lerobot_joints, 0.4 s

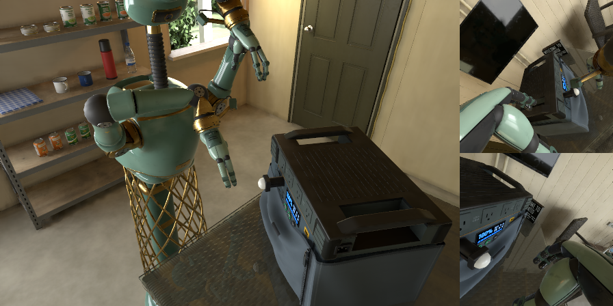R joints 143 22 71 101 98 83 -68, 419 -63 216, 15 22 -96, 83 -56 0, 58, tips 13 4 104, 17 74 105, 3 75 105. L joints 161 20 86 63 116 111 -133, 311 104 398, 0 0 -100, -100 0 0, 81, tips 13 10 103, 18 -89 104, 3 -89 105. Torso joints 769. Camera 865 -484 699, -60 57 -57, 69 72 0
{"right_j1.pos": 142.7, "right_j2.pos": 21.8, "right_j3.pos": 71.1, "right_j4.pos": 100.8, "right_j5.pos": 97.8, "right_j6.pos": 83.1, "right_j7.pos": -68.2, "right_grip.pos": 72, "right_thumb_x.pos": 12.6, "right_thumb_y.pos": 3.6, "right_thumb_z.pos": 104.3, "right_index_x.pos": 17.4, "right_index_y.pos": 74.0, "right_index_z.pos": 105.2, "right_middle_x.pos": 3.1, "right_middle_y.pos": 74.8, "right_middle_z.pos": 105.2, "left_j1.pos": 161.3, "left_j2.pos": 20.2, "left_j3.pos": 86.1, "left_j4.pos": 63.0, "left_j5.pos": 115.9, "left_j6.pos": 111.2, "left_j7.pos": -133.4, "left_grip.pos": 100, "left_thumb_x.pos": 12.7, "left_thumb_y.pos": 10.3, "left_thumb_z.pos": 103.3, "left_index_x.pos": 17.8, "left_index_y.pos": -89.0, "left_index_z.pos": 104.3, "left_middle_x.pos": 3.5, "left_middle_y.pos": -89.5, "left_middle_z.pos": 105.3, "t1.pos": 769.3}

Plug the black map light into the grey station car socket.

{"right_j1.pos": 142.9, "right_j2.pos": 22.3, "right_j3.pos": 71.1, "right_j4.pos": 101.2, "right_j5.pos": 98.1, "right_j6.pos": 83.5, "right_j7.pos": -68.4, "right_grip.pos": 73, "right_thumb_x.pos": 12.1, "right_thumb_y.pos": 3.3, "right_thumb_z.pos": 104.1, "right_index_x.pos": 17.4, "right_index_y.pos": 74.2, "right_index_z.pos": 105.2, "right_middle_x.pos": 3.2, "right_middle_y.pos": 75.0, "right_middle_z.pos": 105.2, "left_j1.pos": 161.3, "left_j2.pos": 20.2, "left_j3.pos": 86.1, "left_j4.pos": 62.9, "left_j5.pos": 115.9, "left_j6.pos": 111.2, "left_j7.pos": -133.4, "left_grip.pos": 100, "left_thumb_x.pos": 12.7, "left_thumb_y.pos": 10.3, "left_thumb_z.pos": 103.3, "left_index_x.pos": 17.8, "left_index_y.pos": -89.0, "left_index_z.pos": 104.3, "left_middle_x.pos": 3.5, "left_middle_y.pos": -89.5, "left_middle_z.pos": 105.3, "t1.pos": 769.3}
